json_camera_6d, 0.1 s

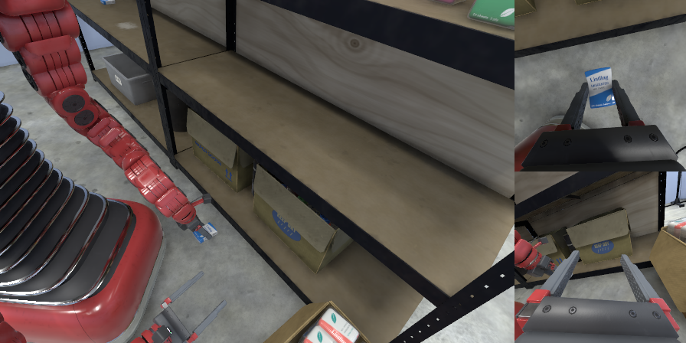R -119 301 697, 64 -44 62, 65 74 -14, 80. L -184 209 973, 26 53 80, 57 59 -57, 43. Camera 1028, 6 -72 -69
{"right": {"position": [-0.119, 0.301, 0.697], "rotation": [0.400, -0.498, -0.770, 0.652, 0.744, -0.143], "gripper": 0.080}, "left": {"position": [-0.184, 0.209, 0.973], "rotation": [0.778, -0.609, 0.153, 0.571, 0.587, -0.574], "gripper": 0.043}}

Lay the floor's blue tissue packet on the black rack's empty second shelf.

{"right": {"position": [-0.119, 0.301, 0.697], "rotation": [0.399, -0.499, -0.769, 0.653, 0.744, -0.144], "gripper": 0.080}, "left": {"position": [-0.148, 0.175, 0.921], "rotation": [0.872, -0.488, 0.030, 0.388, 0.654, -0.649], "gripper": 0.043}}
